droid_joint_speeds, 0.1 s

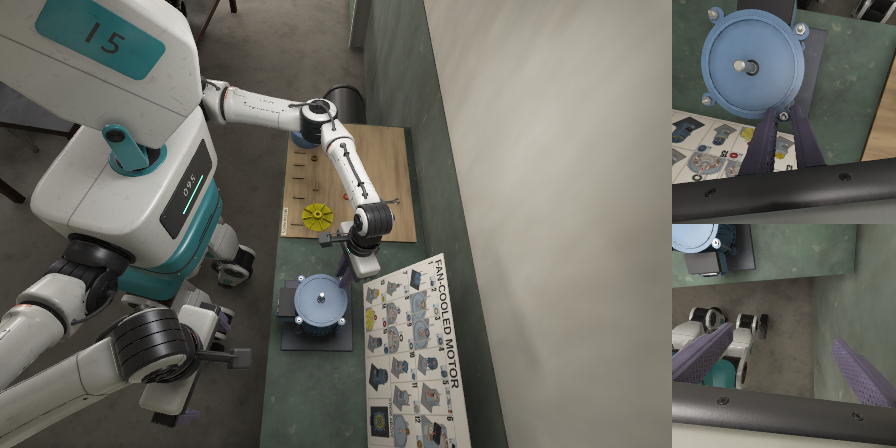R joints -3 123 35 116 -47 99 -139, 309 -315 357, 0 0 -100, 0 -100 0, 128. L joints 93 5 -84 64 99 -93 -89, 504 -34 179, -9 -14 -99, -52 85 -7, 19. Torso joints 374. Base. Camera 475 -338 1019, -2 47 -88, 97 22 9

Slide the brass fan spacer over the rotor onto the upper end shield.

[0.00, 0.00, 0.00, 0.00, 0.00, 0.00, 0.00, 0.00, 0.04, -0.01, 0.03, -0.02, 0.02, -0.05, 0.00, 0.81, 0.001, 0.000, 0.000, 0.00]
